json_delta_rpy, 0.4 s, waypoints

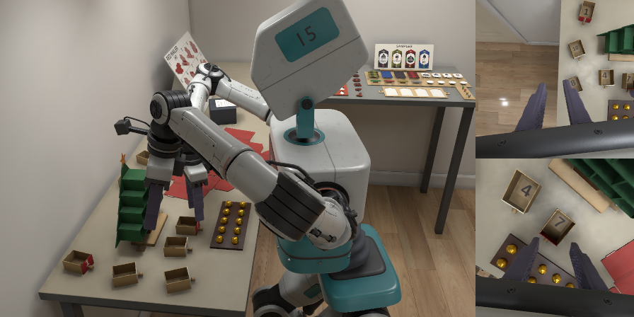R 360 -68 865, 0 1 -100, 33 -94 0, 57. L 426 220 1064, 26 0 -97, 0 -100 0, 31. Base. Camera 255 989 1649, -2 -86 -50, -100 4 -3

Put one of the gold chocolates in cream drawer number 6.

{"right": {"position": {"x": -12.6, "y": -6.8, "z": 6.3}, "rotation": {"roll": 0.0, "pitch": -0.1, "yaw": 22.7}, "grip": 0.39}, "left": {"position": {"x": -0.3, "y": -0.1, "z": 0.4}}}
